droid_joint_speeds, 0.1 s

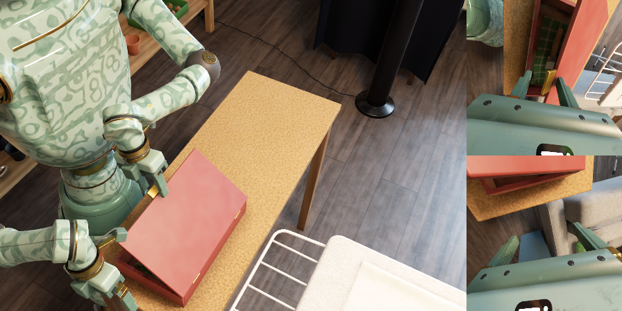R joints 13 30 2 118 155 143 47, 414 -350 124, 21 -1 -98, 98 -1 21, 110. L joints 70 -6 -81 98 102 -133 55, 360 -103 183, 22 0 -98, 98 1 22, 50. Torso joints 377. Base. Camera 821 -558 1067, -30 56 -77, 88 48 1

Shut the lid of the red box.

[0.00, 0.00, 0.00, 0.00, 0.00, 0.00, 0.00, 0.00, -0.38, 0.02, -0.28, 0.05, -0.54, 0.24, -0.05, 0.55, 0.000, 0.000, 0.000, 0.00]
